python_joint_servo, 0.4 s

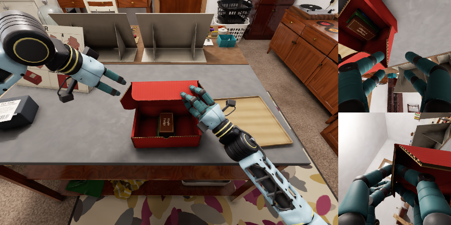R joints -1 31 -23 121 -35 10 -130, 498 -60 985, 68 66 33, 42 2 -91, 0, tips 18 -7 129, 19 5 130, -19 4 130, -19 -8 131. L joints 70 59 -48 120 79 -83 -69, 502 169 1018, 48 -33 -81, 58 82 1, 34, tips 19 25 131, 19 -25 131, -19 -25 131, -19 25 131. Torso joints 608. Base. Head 0 49. Camera 131 0 1311, 66 0 -75, 0 -100 0
right.servo_j([-0.012, 0.535, -0.407, 2.109, -0.617, 0.172, -2.266])
right.gripper.move(0.000)
right.move_thumb(0.018, -0.007, 0.129)
right.move_index(0.019, 0.005, 0.130)
right.move_middle(-0.019, 0.004, 0.130)
right.move_ring(-0.019, -0.008, 0.131)
left.servo_j([1.215, 1.027, -0.844, 2.101, 1.381, -1.441, -1.209])
left.gripper.move(0.034)
left.move_thumb(0.019, 0.025, 0.131)
left.move_index(0.019, -0.025, 0.131)
left.move_middle(-0.019, -0.025, 0.131)
left.move_ring(-0.019, 0.025, 0.131)
torso.move(0.608)
base.move(0.000, 0.000, 0.000)
head.move(0.001, 0.848)

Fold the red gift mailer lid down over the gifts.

right.servo_j([-0.055, 0.383, -0.332, 2.010, -0.661, 0.358, -2.397])
right.move_thumb(0.018, 0.020, 0.110)
right.move_index(0.019, -0.035, 0.093)
right.move_middle(-0.019, -0.035, 0.095)
right.move_ring(-0.019, 0.034, 0.093)
left.move_index(0.019, -0.025, 0.130)
left.move_middle(-0.019, -0.026, 0.131)
left.move_ring(-0.019, 0.026, 0.131)
